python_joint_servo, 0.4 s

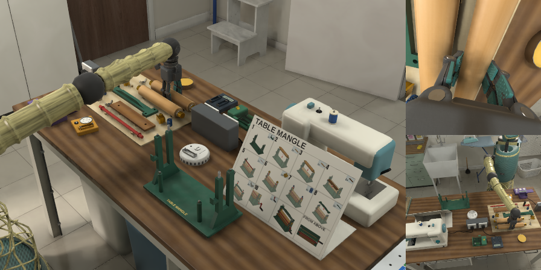R joints 104 -10 57 34 -52 -84 109, 964 169 36, 0 0 -100, 95 32 0, 49. Torso joints 445. Base. Camera 345 -1745 1204, 30 76 -57, 93 -38 -1
arm.servo_j([1.821, -0.180, 0.988, 0.586, -0.912, -1.460, 1.896])
arm.gripper.move(0.049)
torso.move(0.445)
base.move(0.000, 0.000, 0.000)

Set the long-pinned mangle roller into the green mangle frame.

arm.servo_j([1.865, -0.191, 0.986, 0.550, -0.879, -1.514, 1.876])
arm.gripper.move(0.039)
